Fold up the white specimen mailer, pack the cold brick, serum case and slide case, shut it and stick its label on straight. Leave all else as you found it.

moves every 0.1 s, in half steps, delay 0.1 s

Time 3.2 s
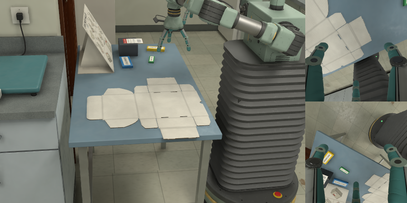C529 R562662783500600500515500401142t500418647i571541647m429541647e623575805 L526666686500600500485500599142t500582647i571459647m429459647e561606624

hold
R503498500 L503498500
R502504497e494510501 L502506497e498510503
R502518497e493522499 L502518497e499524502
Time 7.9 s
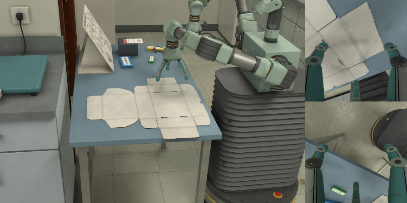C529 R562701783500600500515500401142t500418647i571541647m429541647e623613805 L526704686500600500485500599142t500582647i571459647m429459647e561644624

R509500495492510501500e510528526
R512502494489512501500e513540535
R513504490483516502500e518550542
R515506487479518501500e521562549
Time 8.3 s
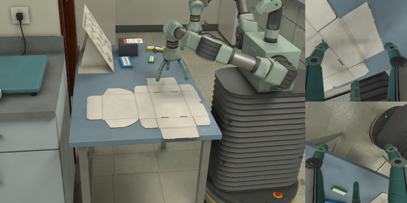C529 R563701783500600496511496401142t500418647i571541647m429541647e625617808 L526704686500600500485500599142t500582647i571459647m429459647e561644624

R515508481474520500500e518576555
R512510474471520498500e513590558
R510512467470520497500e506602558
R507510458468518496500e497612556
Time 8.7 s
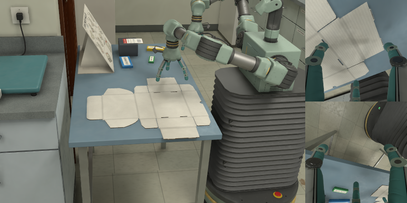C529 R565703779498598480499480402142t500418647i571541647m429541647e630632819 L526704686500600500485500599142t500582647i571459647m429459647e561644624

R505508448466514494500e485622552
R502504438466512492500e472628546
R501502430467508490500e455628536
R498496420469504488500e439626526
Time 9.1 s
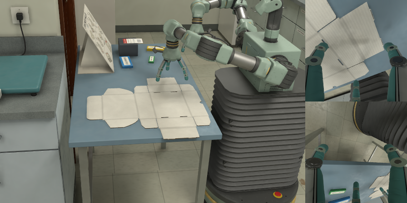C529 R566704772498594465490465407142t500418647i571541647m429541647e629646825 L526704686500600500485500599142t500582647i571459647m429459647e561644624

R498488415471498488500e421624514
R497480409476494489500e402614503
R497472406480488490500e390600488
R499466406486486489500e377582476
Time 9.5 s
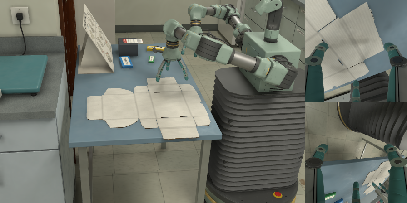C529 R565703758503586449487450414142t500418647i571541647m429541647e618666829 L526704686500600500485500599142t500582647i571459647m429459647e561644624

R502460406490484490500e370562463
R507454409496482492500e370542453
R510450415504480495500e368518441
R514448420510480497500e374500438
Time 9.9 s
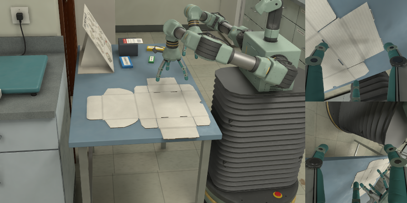C529 R565697741514582445492445417142t500418647i571541647m429541647e593679822 L526704686500600500485500599142t500582647i571459647m429459647e561644624

R516448427513482500500e383482432
R521452433514484501500e394472431
R522452442518486503500e409462432
R522456449519488505500e420454433
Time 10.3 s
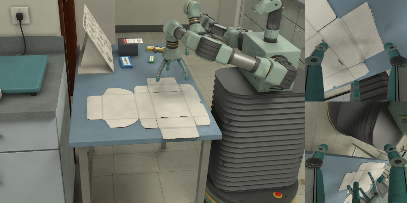C529 R567689730520586453500452412142t500418647i571541647m429541647e575675811 L526704686500600500485500599142t500582647i571459647m429459647e561644624

R521460456519492505500
R521464463518494506500
R519468469517494508500
R518474476514496508500
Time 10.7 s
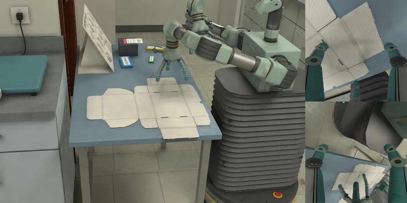C529 R570683723519591463506462408142t500418647i571541647m429541647e564667801 L526704686500600500485500599142t500582647i571459647m429459647e561644624

R515480481511496506500
R511486489508498503500
R506492492
hold
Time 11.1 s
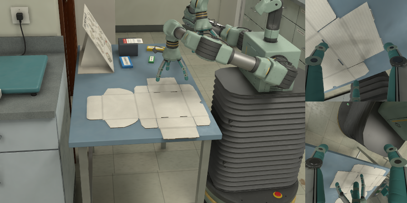C529 R572680721517594469509468406142t500418647i571541647m429541647e561663796 L526704686500600500485500599142t500582647i571459647m429459647e561644625

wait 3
R504496498
R505496496
R505494496
hold
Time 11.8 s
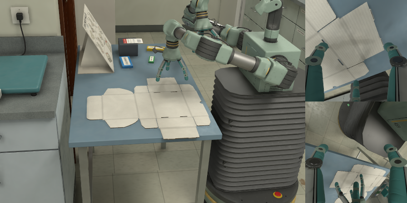C529 R572680720517594470509468406142t500418647i571541647m429541647e561663796 L526704686500600500485500599142t500582647i571459647m429459647e561644625

R504496498
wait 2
R493506487503500502500t500508500i493496500m507496500 L512498469500472500500t500492500i493504500m507504500
R484514475505500504500t500512500i490494500m510494500 L521498440498442499500t500488500i489506500m511506500
R476520466506500505500t500511500i490495500m510495500 L529498414498418499500t500489500i490506500m510506500
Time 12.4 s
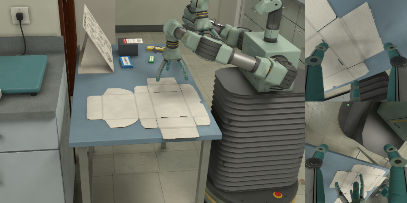C529 R572680720517594470509468406142t500420647i569540647m431540647e560662796 L526704685500600500483500599142t500580647i569460647m431460647e561644624

R474522462506500505500t500508499i491495499m509495499 L532500406498410496500t500492500i491505500m509505500
R473524464506500505500t500506500i491495500m509495500 L534500407498408496500t500494500i490506500m510506500
R474524465506500505500t500505500i491494500m509494500 L534498410498408496500t500495500i490506500m510506500
R474524465505500506500t500506500i490494500m510494500 L534498410497408498500t500494500i491505500m509505500
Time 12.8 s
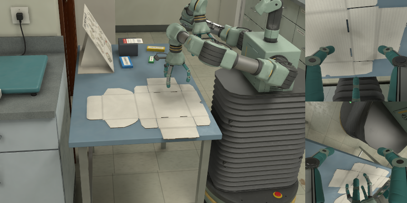C529 R567684714514595474510472404111t500434647i554532647m446532647e555663789 L531704669502600499434502576110t500566647i554469647m446469647e564645606

R475522463505500506500t500507500i490494500m510494500 L534498407497408498500t500493500i490506500m510506500
R474524462505500506500t500508500i490494500m510494500 L534500407498408496500t500492500i490506500m510506500
R473524464506500505500t500508500i490494498m510494498 L532500406498408496500t500492499i490506498m510506498
R473524464506500505500t500508500i490494494m510494494 L532500406500408497500t500491499i490506493m510506493
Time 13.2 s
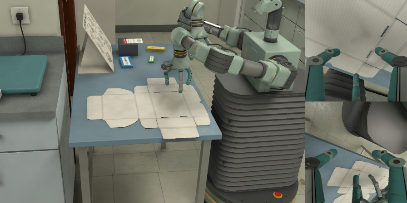C529 R562689709512597477511476404087t500443647i542524647m458524647e552663783 L536704655504600500406504533086t500557647i542476647m458476647e569646591

R473522464506500505500t500508500i490494490m510494490 L532500406500408497500t500491500i490506489m510506489
R473522464505500506500t500508500i495497494m505497494 L534498407500408497500t500491500i495503494m505503494
R474522465505500506500t500512494i496498494m504498494 L534498407500408497500t500488493i496502494m504502494
R474524465505498506500t500512491 L533498409500408497500t500488490i498501497m502501497
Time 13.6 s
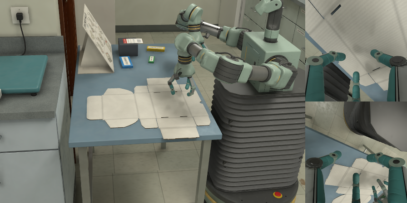C529 R557693703509598480511479403063t500454647i531518638m469518638e549663778 L541705639505600502402505482062t500545646i531482638m469482638e577649577

R474524465506500505500t500510492i498499498m502499498 L533498409501408496500t500491494i497501499m503501499
R473524464506500505500t500505501i493496497m507496497 L533500409502408497500t500493500i491505496m509505496
R473522464506500505500t500497503i500500499m500500499 L534500407502408497500t500501501i501500500m499500500
R471522465505500506500t500500497 L535500408502408497500t500500497i501499500m499499500
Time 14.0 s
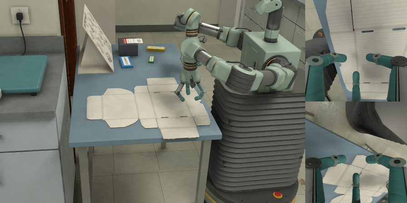C529 R552697697507598484512483402048t500465641i526515634m474515634e546663771 L546705624505600506424507435044t500533640i525485634m475485634e588653564

R473522466505500506500i503502501m497502501 L534498410502408497500i505497501m495497501
R473524466505500506500 L534498410502408497500t500500497
R473524466t500501498 L533498409501408498500t500500498
R473524466505498504500 L533498409501408498500
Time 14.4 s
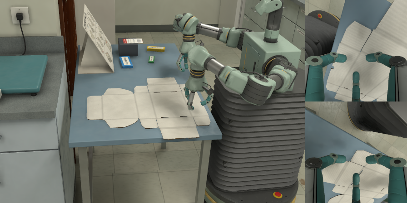C529 R547701691504599487513487402052t500465636i529517635m471517635e544663765 L551705609502600509467509406052t500534636i529483635m471483635e601658554

R474528468505500504500 L530504415501414498500
R482544478504500505500 L524528440501438498500
R491560488 L514552468501466498500
R498552499 L505548491
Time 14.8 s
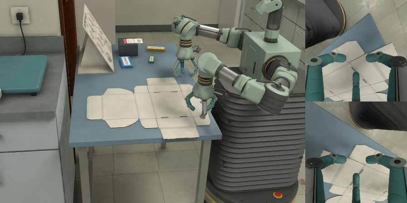C529 R543707686502599490513489401052t500466635i529517635m471517635e542666761 L555707596498599511511511401052t500534635i530483635m470483635e611663548

L502528501
hold
hold
hold
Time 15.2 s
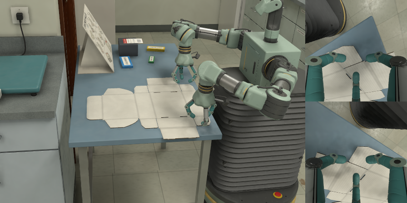C529 R543712686501599490513489401052t500466635i529517635m471517635e542669761 L555713596499599511513511401052t500534635i530483635m470483635e611665547

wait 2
R500498503
R499498504 L499496504
L498496506
R501498506
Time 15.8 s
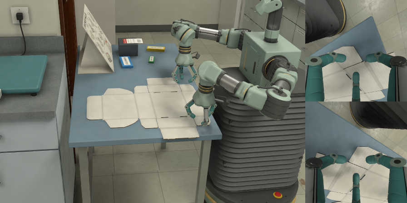C529 R543712687501599490513489401052t500466635i529517635m471517635e542669761 L555713596499599511513511401052t500534635i530483635m470483635e611665547

hold
hold
hold
R504518495 L503518510
R506536489 L505536516
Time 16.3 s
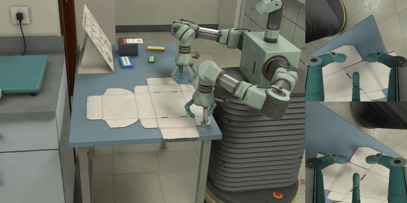C529 R543713687501599490513489401052t500466635i529517635m471517635e542669761 L555713596499599511513511401052t500534635i530483635m470483635e611665548

R508540483 L503540522
R507528481 L500528523
R508512476 L499512527
R507504475 L500504530
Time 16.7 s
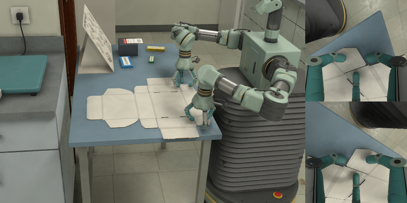C529 R543718684501599490513489401051t500466635i529517635m471517635e541673758 L555718599499599511513511401052t500533634i530483635m470483635e609667548

R505502481 L499502524500500500500
R501500488 L499500517
R501488493t500503500 L499488512t500497501
R501474493 L499474512t500496501
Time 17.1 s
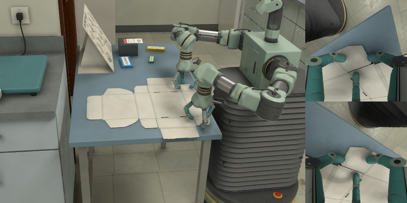C529 R544718681501600490513490401054t500462635i529517635m471517635e541672756 L555718602498600510514510401055t500538634i530483635m470483635e607667549

R503458490t500506499 L499458514t500494500
R504448485t500507498 L501448518t500493499
R507446481t500508497 L500446526t500491498
R507450475t500510497 L500450530t500489497
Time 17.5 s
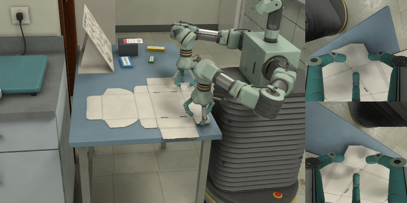C529 R544712680501600490513490401055t500460637i529517635m471517635e541668754 L554712603499599510514510401056t500540638i530483635m470483635e606664550

R508458471t500511496 L497458533t500488496
R507464465t500513496 L496464538503500500500t500486494
R508468463488498499500 L495468542512500501500t500485494
R509472459478498496500t500514496 L496472545522502502500t500483494
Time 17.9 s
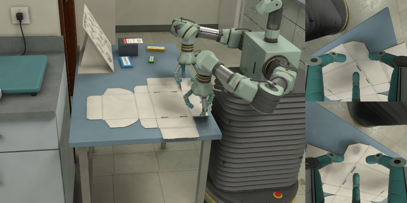C529 R544706677501600491513490401055t500460636i529517635m471517635e541663750 L554706606498600510514510401057t500541638i530483635m470483635e603661552

R509478456468500496500t500514496 L495478549530502503500t500484495
R508486451465500493500 L494486554536502505500t500487497
R509494449465500493500 L493494555536500505500t500495500
R510498445468500496500t500497504 L494498556532500504500t500501503
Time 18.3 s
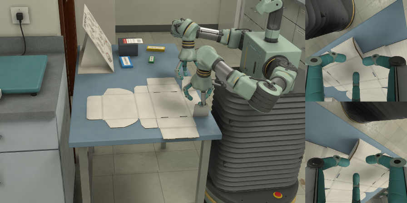C529 R546701669503597476513476404044t500477629i529517635m471517635e540668748 L553701615496597524513524404044t500522628i530483635m470483635e602663552

R511506443471500495500t500494505 L493506558530500503500t500506505
R511516443472500496500t500491506 L494514561528500504500t500509507
R510526447475500496500t500491504 L493524558525500504500t500510506
R509530452477500497500t500493502 L494530554522500504500t500508503
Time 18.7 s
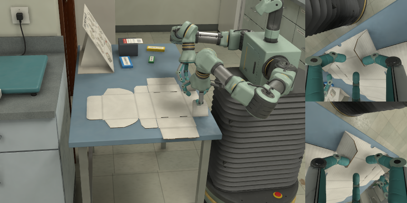C529 R547702659505592461512461409049t500471634i529517635m471517635e539677745 L551702624495592539513540409048t500528634i530483635m470483635e600669553

R509536462481500498500 L497536543518500503500
R508540471484500498500t500497501 L497538536516500502500t500504500
R506538479t500498500 L499538527
R505536484 L500536520
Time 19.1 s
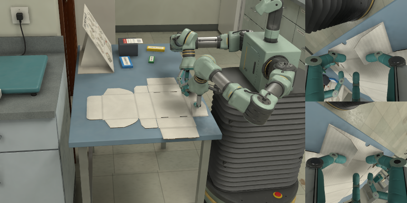C529 R548708652507587452512451413052t500465636i529517635m471517635e540686744 L550708631493587548512549414053t500535635i530483635m470483635e599676553

R504530488 L499532514
R503526492 L500526510
R502516497t500501500 L499516507t500499500
hold
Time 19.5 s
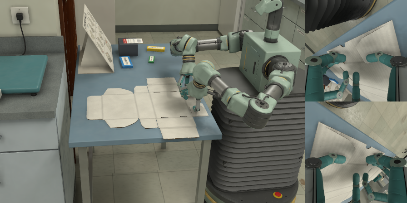C529 R548712650507587451512450414052t500466634i529517635m471517635e540689743 L550712633493587549512550414052t500534633i530483635m470483635e599678553

R501510498
Lt500502503
Rt500498503 Lt500503504
hold
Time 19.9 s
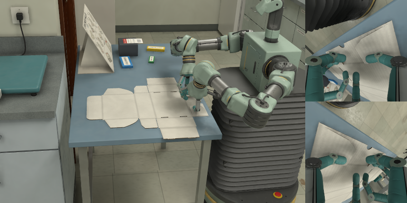C529 R548713650506587452512451414051t500467633i529517635m471517635e540689743 L550713633493587548512549413051t500533633i530483635m470483635e599678553

R497488508503500500500t500498504 L503498500500500500500t500496500i495503498m505503498
R490452525516500502500t500497504 L504476488493500499500
R474420540529500505500 L506458472482502497500t500496499
R456398550542500507500 L509446459471502495500i496503499m504503499
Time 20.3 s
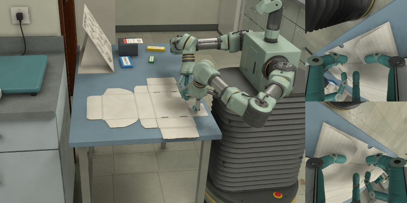C529 R546708653506591458512458410052t500465637i529517635m471517635e539681742 L550711631494589545512545412042t500529633i525485633m475485633e598675553

R436414534552500508500t500501499 L514456450461500495500i496502500m504502500
R410448502557500508500t500502498 L513474447457500497500
R401494471552500508500 L516490449454498500500t500498499i494503498m506503498
R407536456542500507500 L524502453457498507500t500495498i491505496m509505496
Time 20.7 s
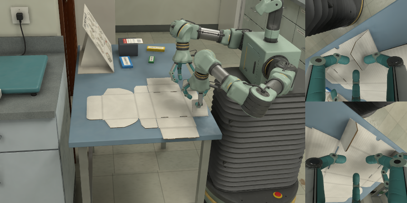C529 R534698656503599486514486402051t500466635i529517635m471517635e541657731 L552706622495597524513524404035t500528632i521488632m479488632e597665555

R433572453531500506500 L535510458458496515500t500493497i490506494m510506494
R461598455 L543512465460496522500t500499501i504498502m496498502
R484594462 L538510474468498521500
R496564476 L525506484480498513500
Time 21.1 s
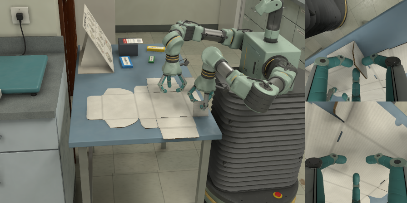C529 R525709649501600500514500401051t500466635i529517635m471517635e543657718 L557708615487599504513506401025t500524631i517490630m483490630e599661554

L512502494491500505500
R503508500
hold
hold
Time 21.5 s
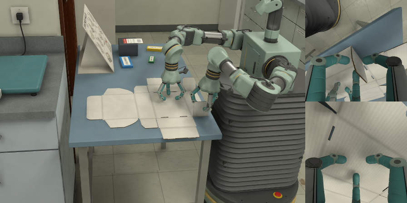C529 R524716647500600500514500401051t500466635i529517635m471517635e543662715 L559709613483598498513500401034t500525632i522487633m478487633e601660553

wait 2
R499504502 L499496504t500494500i495503500m505503500
R498510503 L498496503
R498518503
R500522503 Lt500497500i495503499m505503499
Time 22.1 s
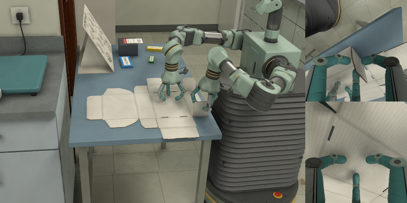C529 R524717647500600500514500401051t500466635i529517635m471517635e543663715 L558708614483598498513500401025t500520632i518490633m482490633e601660554

R502522501 Lt500497501i495503500m505503500
R502520501 Lt500497500
Lt500496500i496502500m504503500
Lt500496500i495503500m505503500
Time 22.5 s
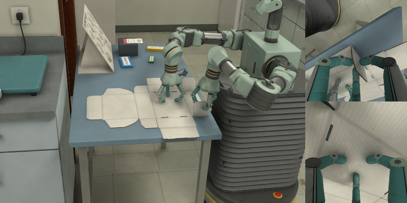C529 R524718647500600500514500401051t500466634i529517634m471517634e543664715 L558708614483598498513500401016t500517633i513492633m487492633e600660554

Lt500496500
Rm499500501 Lt500495500i496503500m505502500
Ri501500502 Lt500495500i495503500m505503500
Rt500500502m499500502 Lt500501500m501501500
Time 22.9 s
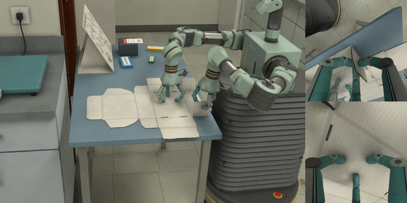C529 R524719647500600500514500401052t500466634i529517634m471517634e543664715 L558708614483598498513500401004t500511633i508495633m492495633e600660554

Lt500498498i497502497m502502497
Ri501501502 Lt500494496i494504494m507504494
Rt500500502 Lt500490494i491506491m511506491
Rm499501502 Lt500491493i490507490m511507490
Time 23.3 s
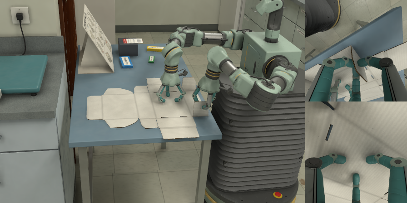C529 R524718647500600500514500401052t500466634i529517634m471517634e543664715 L558708614483598498513500401002t500511633i507496633m493496633e600660554

Rt500500503i501501503 Lt500491494i489507491m511507491
L499494502
Rm498501503 L491488498
L481482498500498497500
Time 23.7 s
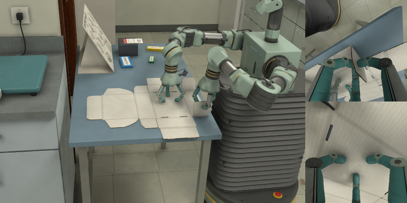C529 R524718647500600500514500401052t500466635i529517634m471517634e543664715 L558708614483598498513500401001t500510632i506495632m495495632e600660554

L468478496
L458478495499500494500
L449480494
L444484494501500496500
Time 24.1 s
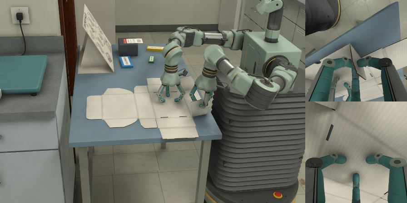C529 R523718647499600500514500401051t500467635i528517635m471517635e543664715 L553706613485599498514500401000t500510633i506496632m495495632e598658556

R505520504i503500502 L441490495501500496500
L438498495501500496500
Rt500498502i504500503 L438508495501500496500
L441518495501500496500
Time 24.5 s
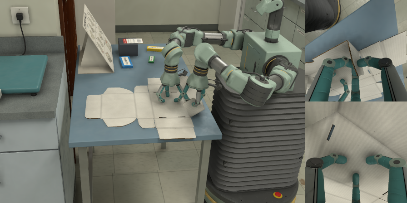C529 R523718647499600500514500401050t500467635i528518635m470517635e543664715 L544704612488599499514500401001t500510633i506496632m496495632e593657559

Ri505500503 L448526495
Rt500498501 L457530497500500497500
Ri506500502 L466532499500500497500
Rt500497501m498502501 L474530500500500497500
